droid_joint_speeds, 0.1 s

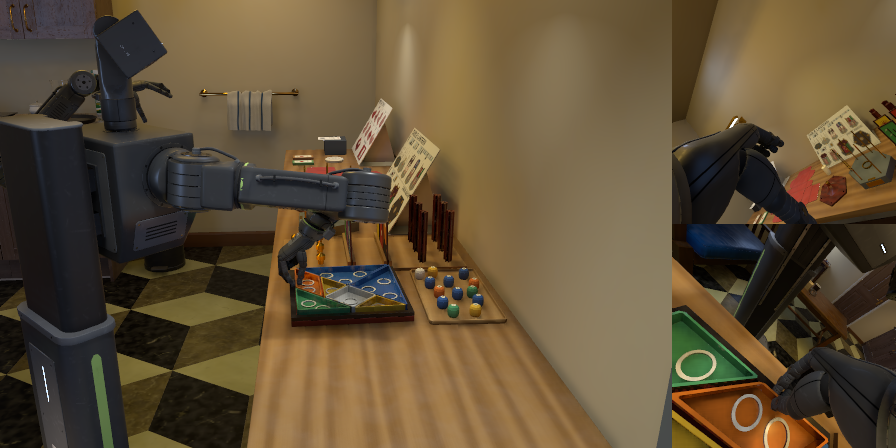R joints 83 52 -104 113 110 -68 -86, 366 -154 38, 8 -7 -99, -74 67 -10, 1, tips 12 32 105, 18 46 105, 4 46 105, -9 36 47, -19 35 42. L joints 140 114 -97 119 107 -58 -11, 397 431 397, 61 -22 -76, -72 26 -65, 81, tips 13 10 103, 18 -89 104, 3 -90 105, -11 -90 102, -24 -88 86. Torso joints 685. Base. Camera -541 -1108 606, 70 64 -31, 67 -74 0

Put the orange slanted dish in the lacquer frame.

[0.00, 0.00, 0.00, 0.00, 0.00, 0.00, 0.00, 0.95, 0.000, 0.000, 0.000, 0.000, 0.009, -0.001, 0.000, 0.011, 0.000, 0.000, 0.000, 0.000, 0.000, 0.000, 0.000, 0.00, 0.00, 0.00, 0.00, 0.00, 0.00, 0.00, 0.00, 0.000, 0.000, 0.000, 0.000, 0.000, 0.000, 0.000, 0.000, 0.000, 0.000, 0.000, 0.000, 0.000, 0.000, 0.000, 0.000, 0.000, 0.000, 0.00]
